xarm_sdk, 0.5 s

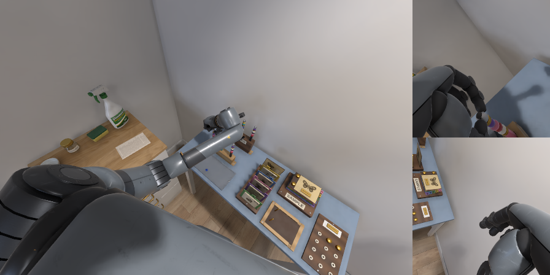R 253 -681 1362, -26 -12 -96, 93 24 -28, 96, tips 17 -13 122, 29 106 123, 6 107 125, -18 107 121. L 594 177 959, -1 0 -100, -50 -87 0, 2, tips 17 -32 108, 25 -57 109, 6 -43 74, -13 -40 67. Base. Head 22 53. Camera 119 28 1559, 56 22 -80, 37 -93 0
right.set_servo_cartesian([253.3, -681.0, 1361.7, -163.9, 2.8, 105.0])
right.set_gripper_position(850)
right.move_thumb(16.8, -12.7, 121.9)
right.move_index(29.1, 106.0, 123.5)
right.move_middle(5.6, 107.0, 124.6)
right.move_ring(-18.0, 106.8, 121.1)
left.set_servo_cartesian([594.1, 177.5, 959.4, 179.8, 0.3, -30.0])
left.set_gripper_position(18)
left.move_thumb(16.8, -31.8, 107.6)
left.move_index(24.9, -57.3, 109.1)
left.move_middle(5.6, -43.4, 74.4)
left.move_ring(-13.1, -40.4, 66.6)
base.move(0.0, 0.0, 0.0)
head.move(21.8, 52.9)

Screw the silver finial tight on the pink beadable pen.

right.set_servo_cartesian([253.3, -681.3, 1361.5, -163.9, 2.8, 105.1])
right.move_index(29.1, 105.9, 123.5)
left.set_servo_cartesian([592.4, 178.3, 958.4, 179.9, 0.4, -59.6])
left.set_gripper_position(0)
left.move_thumb(18.4, -39.5, 104.4)
left.move_index(24.8, -50.6, 105.7)
left.move_middle(5.6, -43.5, 70.2)
left.move_ring(-13.2, -40.5, 62.3)
